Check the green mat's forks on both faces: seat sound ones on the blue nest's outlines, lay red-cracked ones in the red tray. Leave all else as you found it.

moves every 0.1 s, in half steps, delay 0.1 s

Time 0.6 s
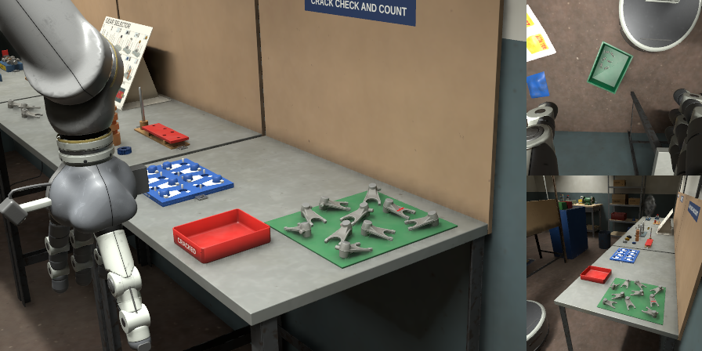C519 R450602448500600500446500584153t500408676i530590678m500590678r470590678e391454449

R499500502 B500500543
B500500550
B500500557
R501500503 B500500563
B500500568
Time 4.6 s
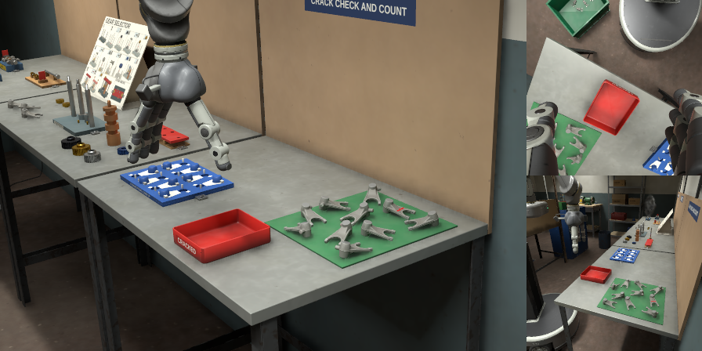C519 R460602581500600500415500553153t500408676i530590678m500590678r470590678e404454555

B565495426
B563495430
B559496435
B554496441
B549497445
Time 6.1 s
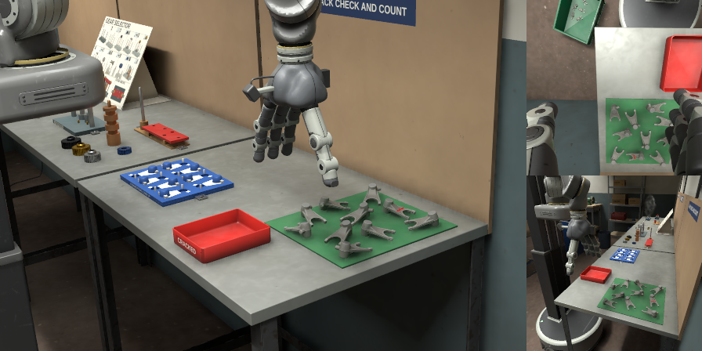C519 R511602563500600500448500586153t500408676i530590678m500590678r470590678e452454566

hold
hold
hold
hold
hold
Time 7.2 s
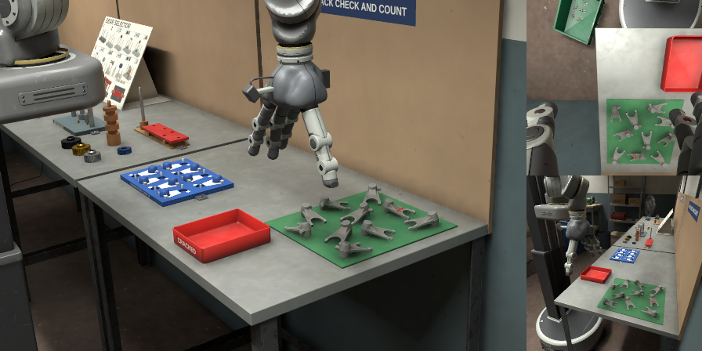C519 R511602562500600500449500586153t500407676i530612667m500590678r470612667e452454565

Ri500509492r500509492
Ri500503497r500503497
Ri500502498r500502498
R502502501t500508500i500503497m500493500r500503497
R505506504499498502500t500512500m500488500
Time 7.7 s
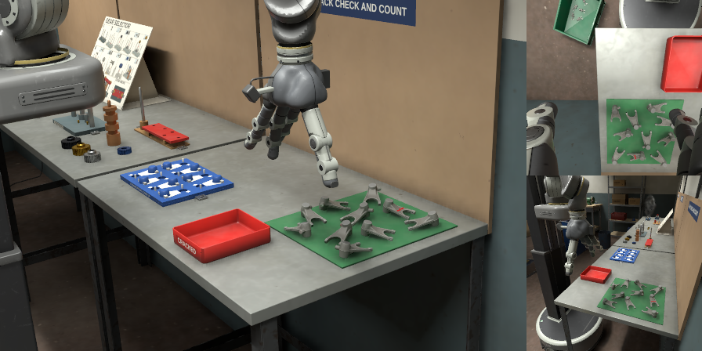C519 R511602562500600500449500586153t500408676i530622660m500590678r470622660e452454565

R508512507t500511500m500489500
R512518509499498502500t500509499m500490499
R515522510499498504500t500507499m500489499
R519524512499498504500t500507500m500489500
R518526514499498502500t500507500m500488500
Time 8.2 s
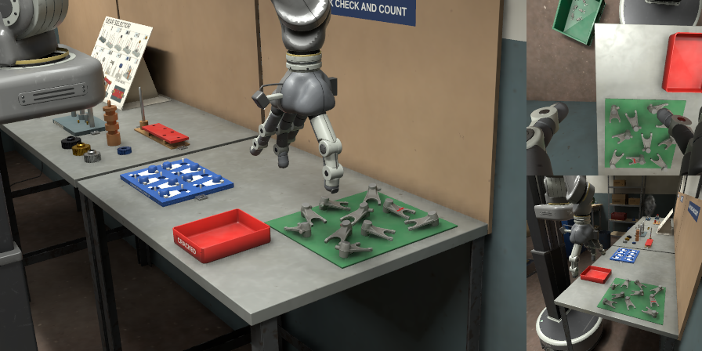C519 R514607565497600499447499585124t500424676i530620661m500570678r470620661e457457566

R518526514499498502500t500507500m500488500
R518524514499498502500t500508500m500488500
R518526515499496502500t500508499m500488500
R518526514499496502500t500508499m500488500
R516526513499498504500t500509500m500488500
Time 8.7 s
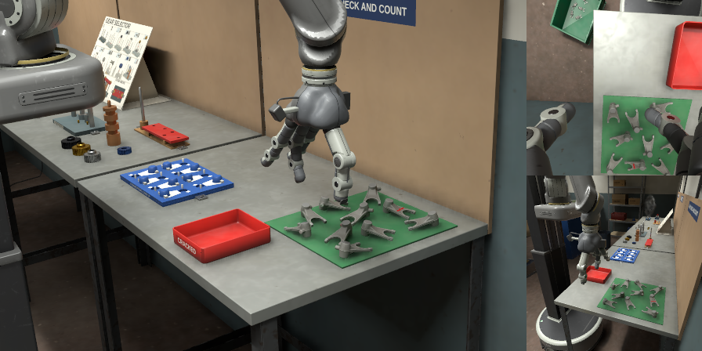C519 R519614568495600498445498583095t500434676i530620661m500552678r470620661e464464568

R518526514t500509500m500488500
R518526514499498502500t500510500m500488500
R516526513499496502500t500510500m500488500
R518524514499496502500t500510500m500488500
R518524514499498502500t500512500m500494500
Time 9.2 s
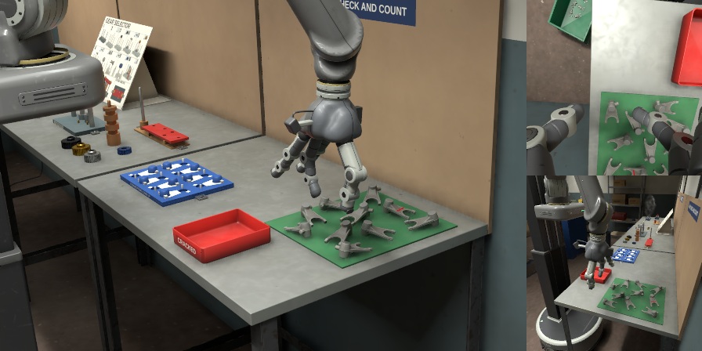C519 R524622572492600497443498582064t500447676i530620661m500534678r470620661e471472570

R516526513499498504500t500512500m500495500
R517526511t500512500m500496500
R519526512497498501500t500512500
R516528513497496501500t500512500
R516528515499496502500t500502499m500495499
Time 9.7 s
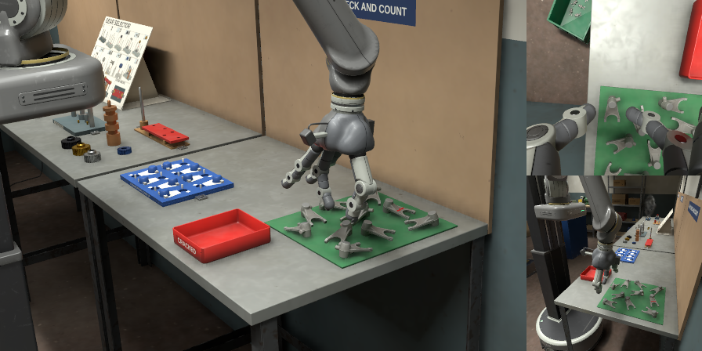C519 R529629575489599496441497581040t500464676i530620661m500526678r470620661e477480573

R516526513499498502500t500509497i500501499m500484495r500501499
R517528511499498504500t500502500i500504496m500499500r500504496
R513528510t500509498i500502498m500491497r500502498
R510526508499498502500t500502501i500503497m500509502r500503497
R505520504499496502500
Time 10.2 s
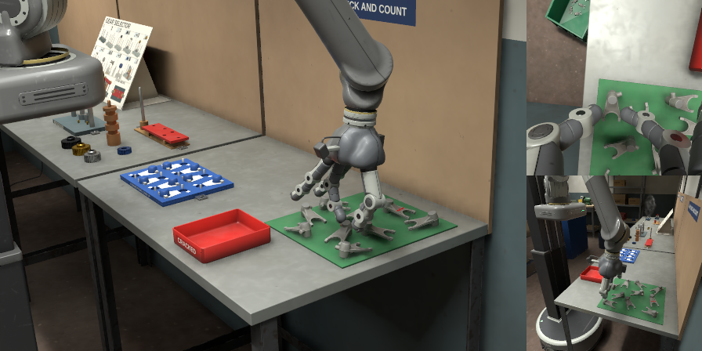C519 R533637579486599494440496580022t500472674i530619662m500517676r470619662e483489576

R502516501i500506494r500506494
R500510500499498502500m500504501
R500504500
hold
hold
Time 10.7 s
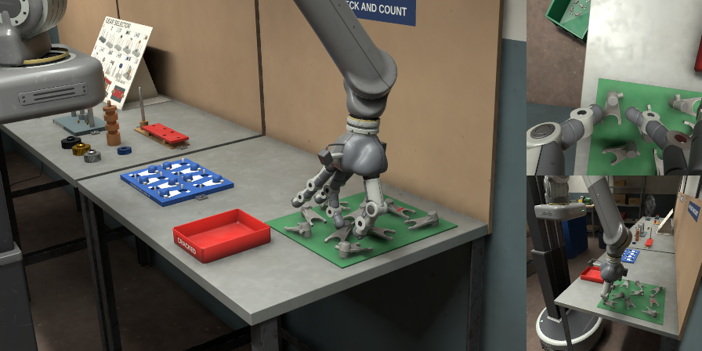C519 R533640579485599493438496578031t500472675i530619662m500526678r470619662e484493576

hold
R497522501499502497500
R496544500
R495548502
R499536502500500500500
R497526501
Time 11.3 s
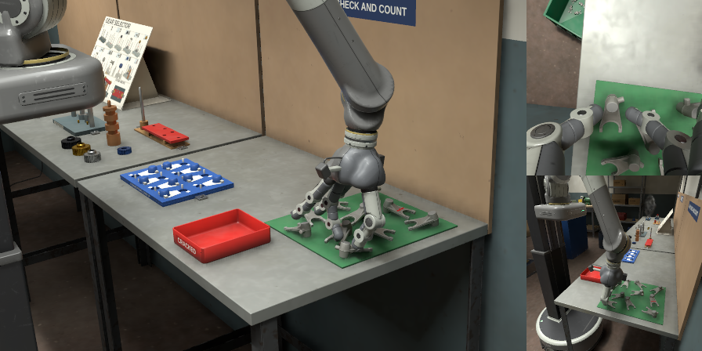C519 R533647579486599493439497579031t500472675i530619662m500526678r470619662e486498577

R500516500t500503500m500497500
R503506497t500499500m500489500
R503504497m500489500
R503504497t500501500m500499499
Rt500505500i500504497m500497498r500504497
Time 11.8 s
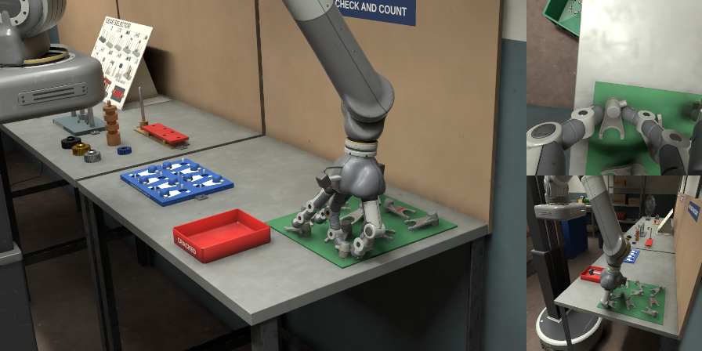C519 R533651579486599493439497579022t500474675i530619662m500519678r470619662e487501577

Rt500507499i500499500m500492496r500499500
Rt500507499i500495504m500488496r500495504
R499500502i500492506r500492506
R497484503500500500500t500507499i500492506r500492506
R495464507496498500500i500492505m500489496r500492505
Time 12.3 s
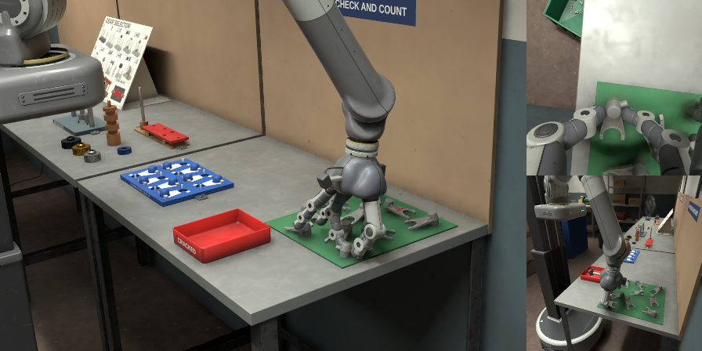C519 R533651578486599493439497579019t500477675i530616665m500519677r470616665e487501577

R486444520484492496500t500508498i500492505r500492505
R471438536472488494500i500492505m500488496r500492505
R457440556466488493500i500492505r500492505e466438616
R445448569466488493500e461450605
R440458571468488494500e458462604
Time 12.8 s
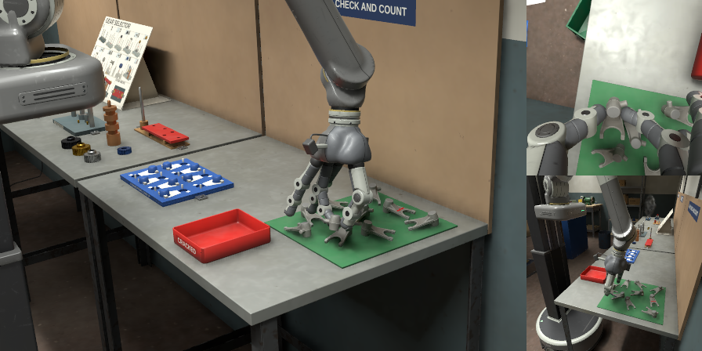C519 R527637586491596475434513574019t500477676i530603673m500519677r470603673e481487595

R438464570468488494500e453476615
R437466574466486493500e446486623
R435468578466486493500e440496622
R434470575466488493500
R434470575466488493500
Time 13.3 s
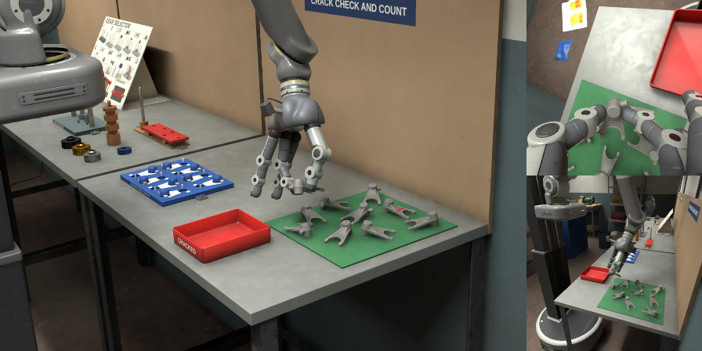C519 R511627605503585447427538557019t500477676i530600675m500519677r470600675e467480626

R434472575466488493500
R434474575466488493500
R434474575466488493500
R435474574466488493500
R435476574466488493500
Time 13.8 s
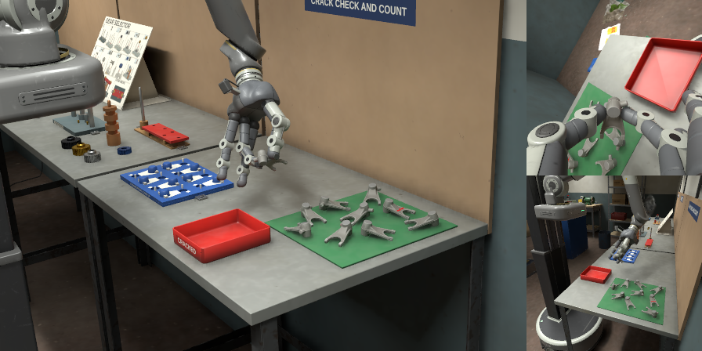C519 R493618626516564424425558533019t500477676i530600675m500519677r470600675e448485652

R435478574469488492500
R442480566469486492500
R449482555466488493500
R463488541470490495500
R474494529476490495500
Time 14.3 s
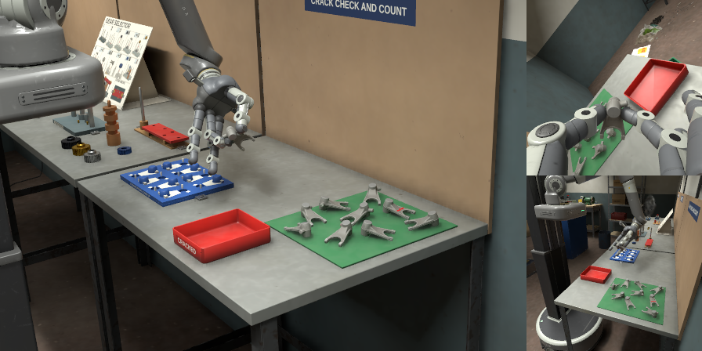C519 R476611644530536412427569504019t500477676i530600675m500519677r470600675e428498670

R487496512484494496500
Rt500508497m500489496
R503500499
hold
R499500502
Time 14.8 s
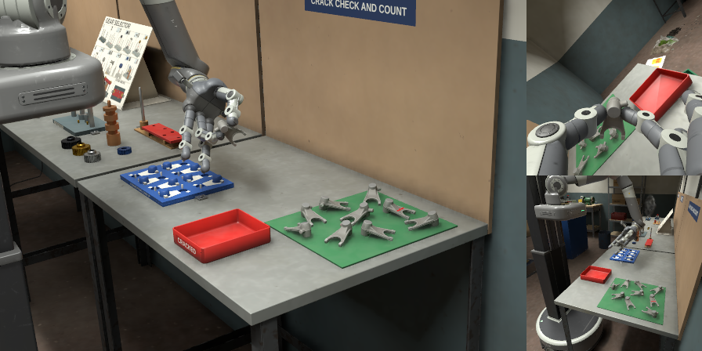C519 R473610648535525410429570492019t500478675i530600675m500519678r470600675e421505675

R489504511511504500500
R477508521521508502500
R466510532529510503500
R454514542533510502500
R446516550535510503500
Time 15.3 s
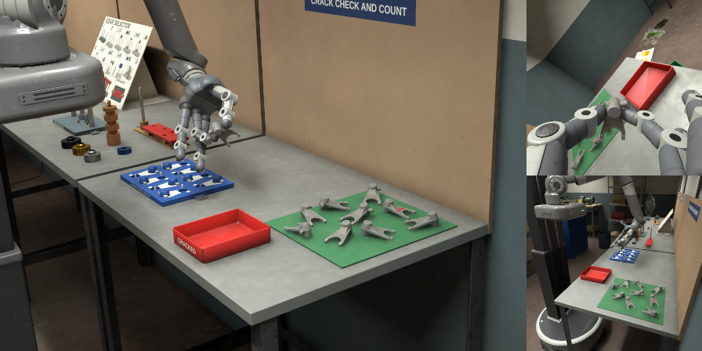C519 R468612653530537412429570505019t500478675i530600675m500519678r470600675e423500673

R440520554537512504500
R437522557537512504500
R438522555537512504500
R438522555537512504500
R440522556537512504500
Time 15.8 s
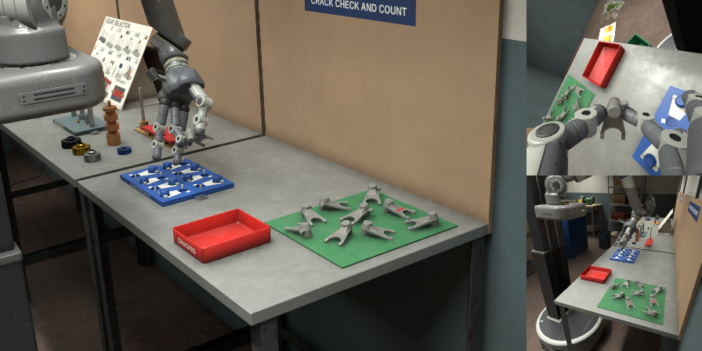C519 R451619668521566428429561536019t500478675i530600675m500519678r470600675e423489668

R438524555537512504500
R438524555537512504500
R439526553537512504500
R439526553537512504500
R439530552537510504500
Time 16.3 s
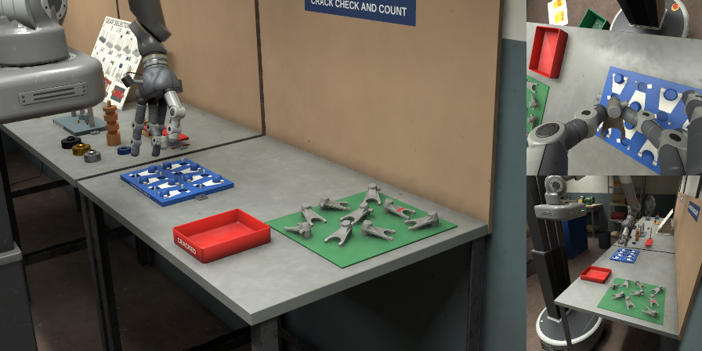C519 R434626685512587453434542562019t500478675i530600675m500519678r470600675e422482665

R439532552537510504500
R440536550537510504500
R445540547537512504500
R457548535537512504500
R471552521537510504500
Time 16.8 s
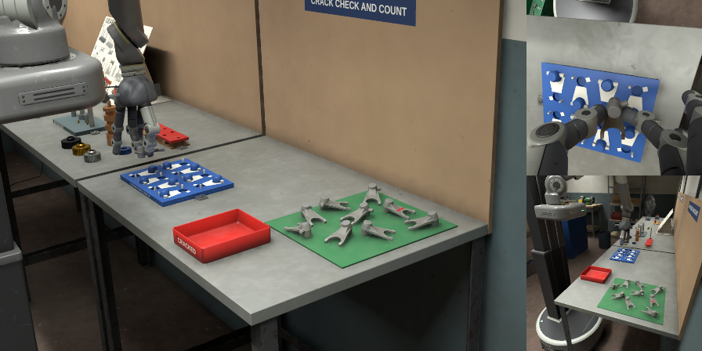C519 R417636700506599484441516579019t500478675i530600675m500519678r470600675e417481665

R484544509529506503500
R495532502517504500500
R501520498508502501500
hold
hold
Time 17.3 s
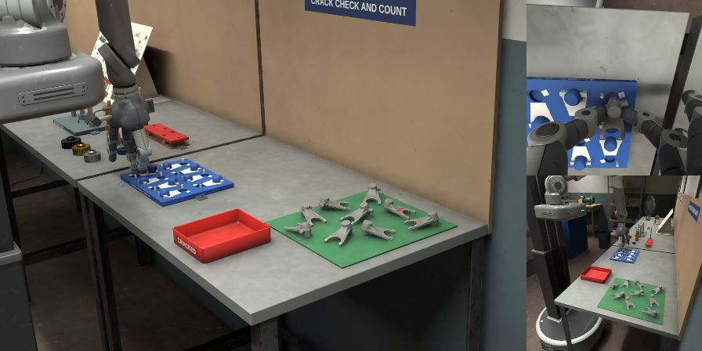C519 R412647703504600506446497584019t500478675i530600675m500519678r470600675e411484669

hold
R499502497t500508497m500489497
R499506497501500498500
R499508497
R501508498t500506498m500491497
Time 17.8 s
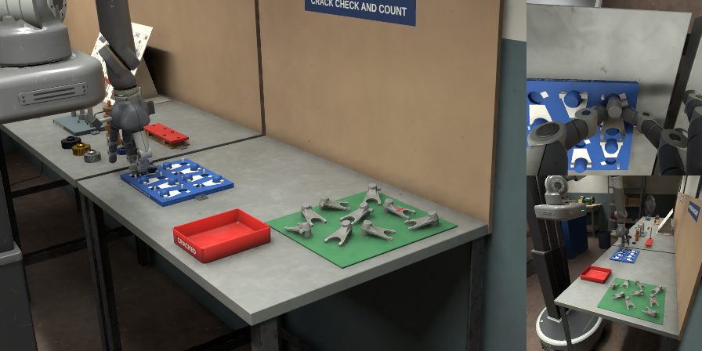C519 R412648703504600506446497584019t500478675i530600675m500520678r470600675e410485669

R502506501t500502499m500497499
R500504500t500499500m500501500
Rt500497500m500502499
Rt500496500m500503499
Rm500502500
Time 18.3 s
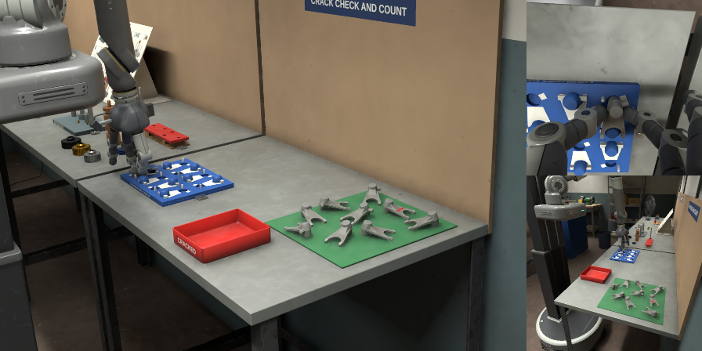C519 R412649703504600506446497584021t500478675i530600675m500522678r470600675e409485670

Rt500496501
Rt500496501
hold
Rt500496502
Rt500496502
hold
Rt500495502
hold
R501502496
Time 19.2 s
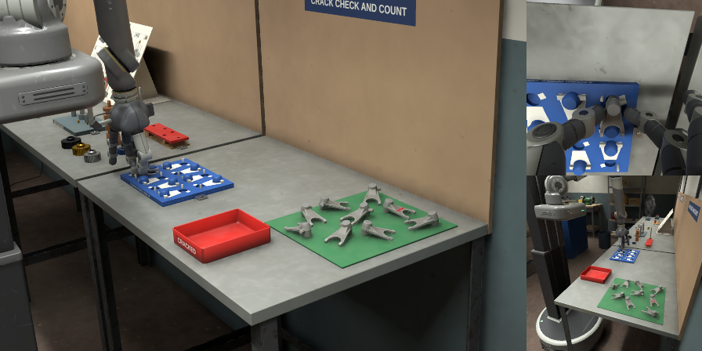C519 R412649703504600506446497584026t500475675i530600675m500524678r470600675e409485670

R501484496
R503464497t500495501m500501500
R514456491500498500500t500499500i500510494m500502500r500510494
R532460478t500501500i500514491r500514491
R553472467i500514491r500514491
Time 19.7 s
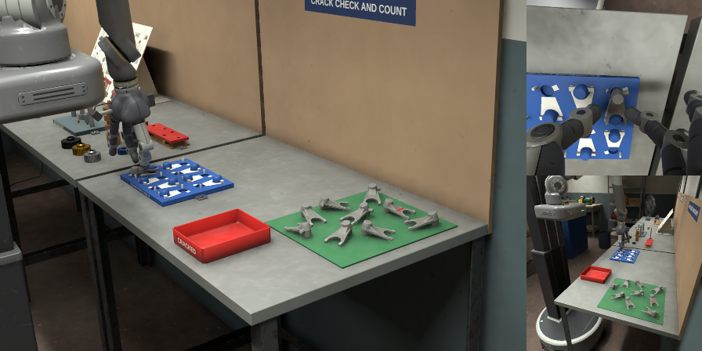C519 R414641701505600506445497584032t500470676i530605672m500525678r470605672e411480666

R572484457500498500500i500513490r500513490
R584490449501498498500i500511491r500511491
R587492446i500508493r500508493
R587496446501498498500i500505495r500505495
R589496447
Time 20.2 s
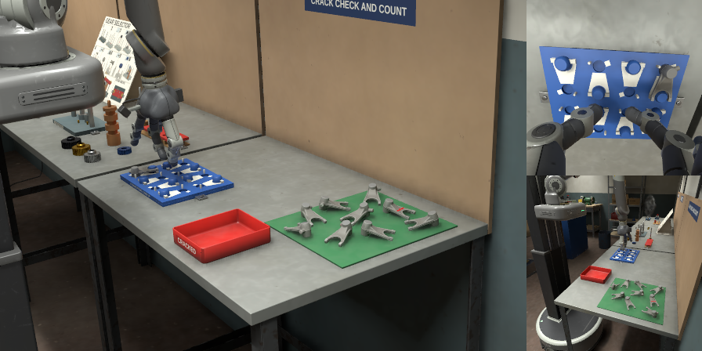C519 R436637688505600507444497583031t500472676i530622659m500526678r470622659e424474658

R587496446i500502499r500502499
R588498444501498498500
R588500444
R587498446501500498500
R589498447501498498500
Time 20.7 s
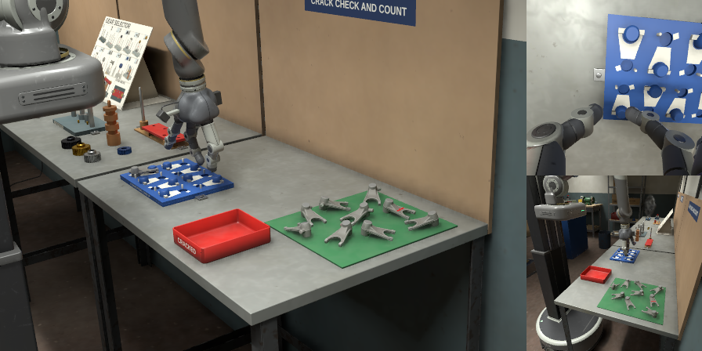C519 R460637673506599508443497582031t500472676i530625657m500526678r470625657e443472647

R587500446
R587500446501500498500
R587498446503500499500
R587498446503498499500
R587500446
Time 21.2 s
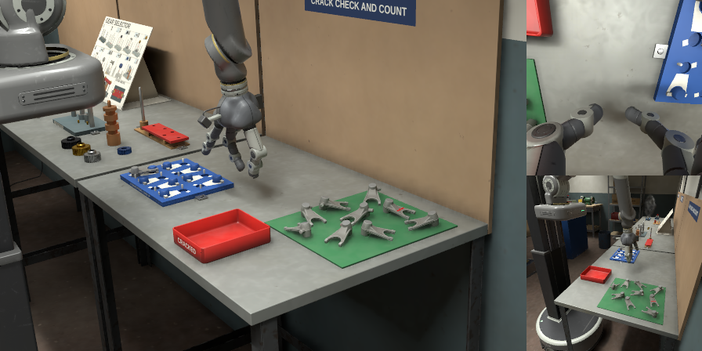C519 R485637658507599509442497581031t500472676i530625657m500526678r470625657e462474627

R587500446501498498500
R587500446
R587502446501500498500
R587502446503498499500
R589502447
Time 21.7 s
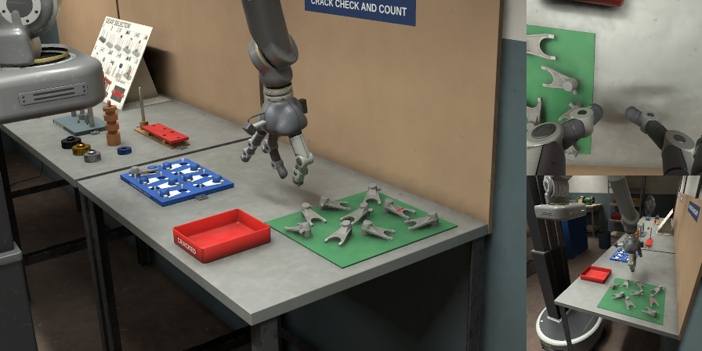C519 R510637643508599510440497580031t500472676i530625657m500526678r470625657e476479602

R589502447501500496500
R587504446501500496500
R585504447503498499500
R577506451
R565508459501498498500
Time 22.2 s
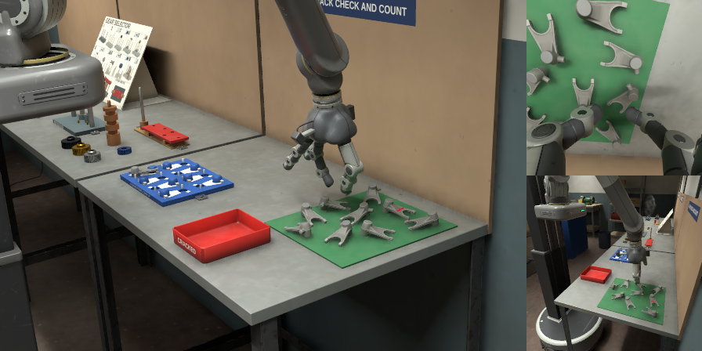C519 R534638628509599512439496579031t500472676i530625657m500526678r470625657e483490580

R547514473
R527518485501500496500
R514512492
hold
R500500500
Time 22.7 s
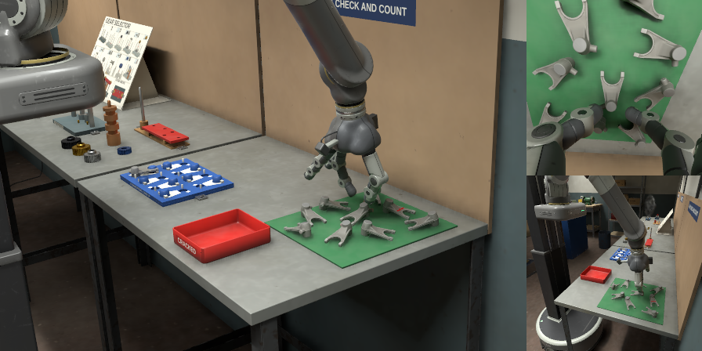C519 R543641622510599513438496578031t500472676i530625657m500526678r470625657e486498574

hold
R500502500
R500516500
R498534499499498502500
R497540501
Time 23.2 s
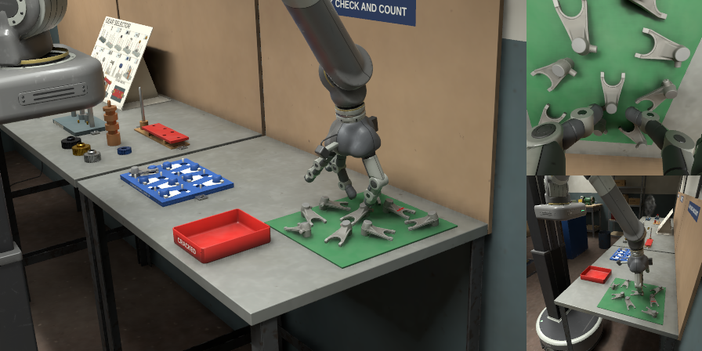C519 R543644622510599513438496578031t500472676i530625657m500526678r470625657e486499574

R499534502
R499526502
R500518500t500504500m500496500
R501508498t500513500m500488500
R501506496t500503499i500499501m500495498r500499501
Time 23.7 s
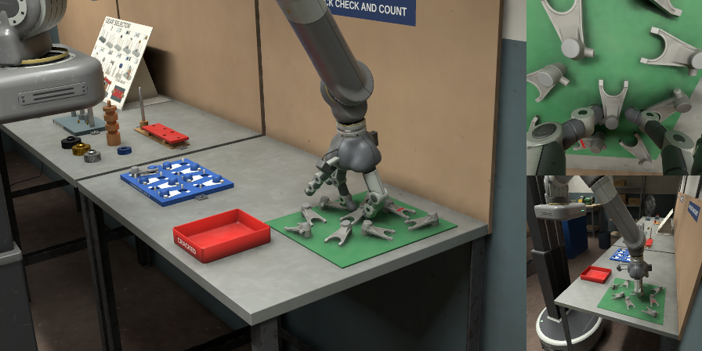C519 R543650622510599512437496578027t500474676i530625657m500524678r470625657e488505576

Rt500507498i500496503m500491497r500497503
Rt500509496i500492506m500487494r500492506
Ri500493506m500487496r500491507
Ri500492506m500489496r500492506
R497502503i500492506r500492506
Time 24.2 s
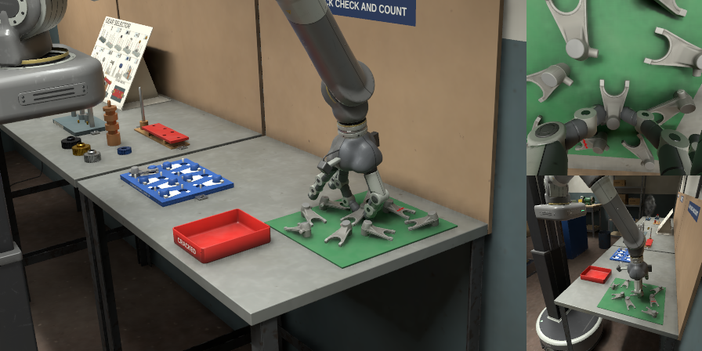C519 R544651622510599512437497578018t500477675i530618663m500518677r470616664e488505575

R497492503500500500500i500492506r500492505
R497476503496500499500i500492505r500492505
R493458508483502493500i500492505r500492505
R483448515471502487500r500492505
R475444527467500485500i500494503r500492504e465428624
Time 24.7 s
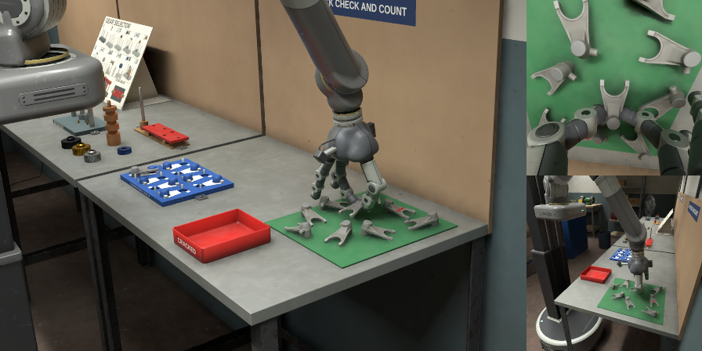C519 R543645623514599504438506578018t500477675i530605672m500518677r470605672e487499582

R466446532467500485500e456440620
R460454532467502485500i500496502r500496502
R455458538467502485500i500495502r500496502
R453462544465502484500
R448464544463502484500
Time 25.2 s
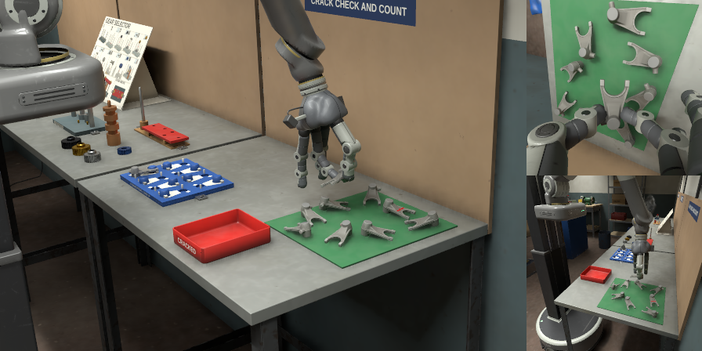C519 R533632631527593475441537572018t500477675i530598675m500518677r470596676e474483615

R447466544463500484500i500498501r500499500
R446466546463500484500
R445468547463502484500
R443470547463502484500
R444472545463502484500
